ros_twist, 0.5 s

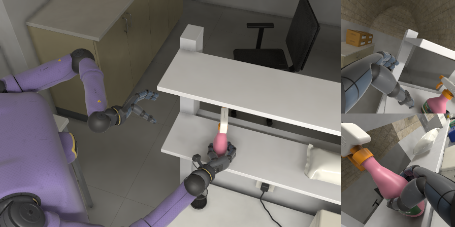R 700 -122 66, 43 89 -18, 90 -44 -1, 45, tips 18 10 106, 26 71 107, 7 71 107. L 503 16 227, 84 -31 -45, -41 -90 -15, 83, tips 17 12 104, 26 -92 107, 7 -92 107. Camera 213 -823 1143, 27 63 -73, 91 -41 -2

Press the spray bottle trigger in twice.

right_twist: {linear: {x: 0.000, y: 0.000, z: -0.001}, angular: {x: 0.00, y: 0.00, z: 0.00}}
right_gripper: {position: 0.030}
right_thumb: {thumb_x: -0.008, thumb_y: -0.043, thumb_z: 0.010}
right_index: {index_x: 0.000, index_y: 0.030, index_z: 0.008}
right_middle: {middle_x: 0.000, middle_y: 0.016, middle_z: 0.003}
left_twist: {linear: {x: 0.000, y: 0.000, z: 0.000}, angular: {x: 0.00, y: 0.00, z: 0.00}}
left_gripper: {position: 0.083}
left_thumb: {thumb_x: 0.000, thumb_y: 0.000, thumb_z: 0.000}
left_index: {index_x: 0.000, index_y: 0.000, index_z: 0.000}
left_middle: {middle_x: 0.000, middle_y: 0.000, middle_z: 0.000}
